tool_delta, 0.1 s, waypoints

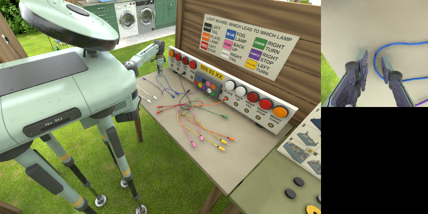R -7 709 1218, 4 100 1, 23 0 -97, 24. Base. Camera 1559, -1 68 73, 100 1 0

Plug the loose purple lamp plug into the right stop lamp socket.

R488503463504502456500 B500500500
